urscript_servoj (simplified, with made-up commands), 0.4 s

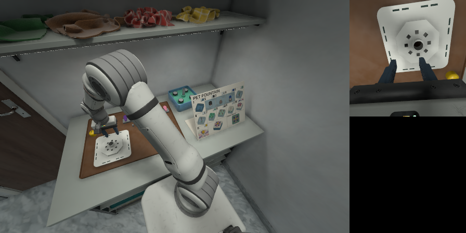R joints -33 32 102 0 46 39, 513 288 117, 1 0 -100, 11 99 0, 48. Torso joints 516. Base. Camera -4 118 706, 61 -28 -74, -41 -91 0
servoj([-0.5692, 0.5506, 1.7802, -0.0080, 0.8073, 0.6800])
rq_move(143)
set_torso([0.516])
set_base([0.000, 0.000, 0.0000])

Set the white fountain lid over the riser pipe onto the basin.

servoj([-0.6304, 0.6223, 1.7716, 0.0086, 0.7437, 0.7042])
